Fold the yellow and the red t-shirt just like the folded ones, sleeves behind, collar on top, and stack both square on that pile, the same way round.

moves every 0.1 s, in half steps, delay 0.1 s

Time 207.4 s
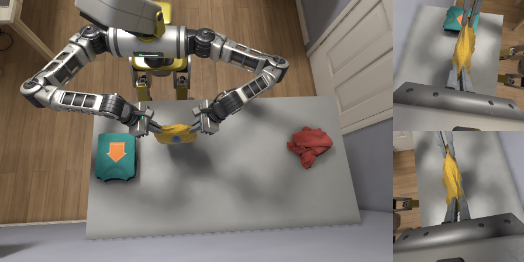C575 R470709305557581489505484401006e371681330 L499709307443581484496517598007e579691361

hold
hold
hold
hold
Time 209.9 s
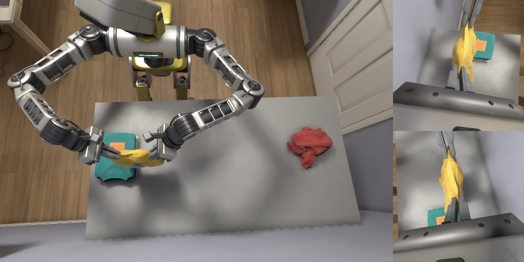C575 R433701278559578480504472404006e356686339 L462701279444579476496527596007e547683330

R455502462496502501500 L458502462493500501500
R457502461493500501500 L457502461494500500500
R457502461493500501500 L457502461493498498500
R457502461494500500500 L457500461492498499500
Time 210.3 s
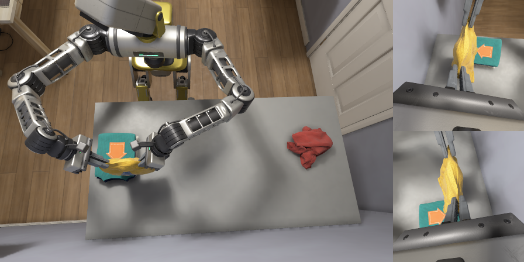C575 R424702270559578477504468405006e355687339 L452702271444578473496530595007e537682326

R457502461494500500500 L457500461493500501500
R457504461493500501500 L458504462493500501500
R458504462493502501500 L459506464
R460504465494502500500 L463504466494500500500
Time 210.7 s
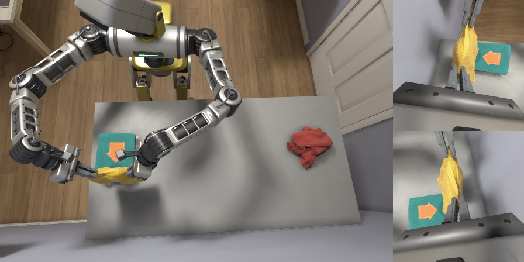C575 R414703261559577474504465407006e356688338 L443703263444577469496535594007e526682323

R465504467494500500500 L465504467493500501500
R468506472494500500500 L469504469493500501500
R471506475493500501500 L472506473494500500500
R474508478 L476508478494500500500
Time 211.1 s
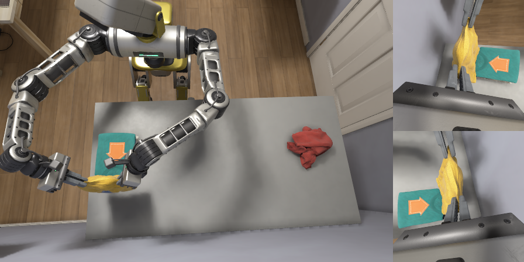C575 R407704255559575471504461408006e358688336 L436703256444576466496538592007e516682322

R479512481494500500500 L479512481494500500500
R484526484 L483524483494498500500
R484538487497502500500 L484538487
R488544489 L488544489
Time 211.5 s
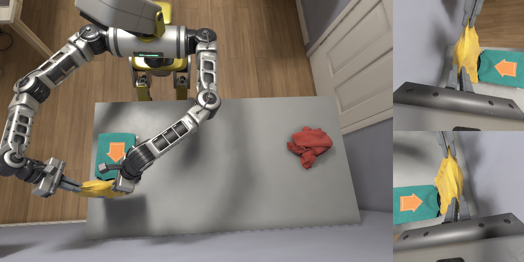C575 R403708251559574469504458409006e358691336 L431708252445575463496541591007e511685321

R491542492498500501500 L492542494497500500500
R493534495 L496534495
R495524497 L497524497
R499512498 L499512498
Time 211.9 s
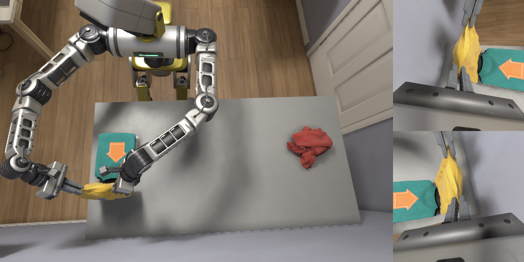C575 R401716249559574468504458409006e357694336 L430716251445574463496542591007e511689321

hold
hold
hold
R500500500499500498500
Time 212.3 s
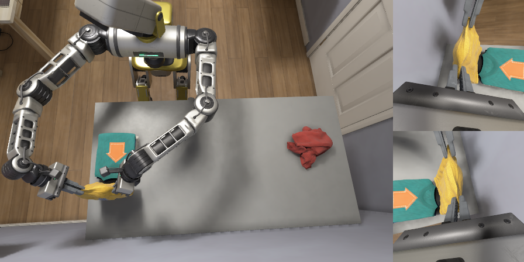C575 R401717249559574468504458410006e357695336 L429717251445574463496542591007e511689320

hold
hold
hold
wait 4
R500498506 L500500506
